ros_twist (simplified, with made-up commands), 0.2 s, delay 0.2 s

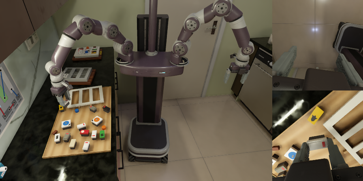R 385 -509 105, 0 0 -100, -96 28 0, 44. L 181 526 137, 0 0 -100, 0 -100 0, 94. Base. Camera 1131 -27 770, -79 -6 -61, -6 100 -2

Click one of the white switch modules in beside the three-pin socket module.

right_twist: {linear: {x: -0.211, y: -0.085, z: 0.004}, angular: {x: -0.01, y: 0.01, z: 1.05}}
right_gripper: {position: 0.034}
left_twist: {linear: {x: -0.001, y: -0.002, z: 0.001}, angular: {x: 0.00, y: 0.00, z: 0.00}}
left_gripper: {position: 0.094}
cmd_vel: {linear: {x: 0.000, y: 0.000}, angular: {z: 0.00}}
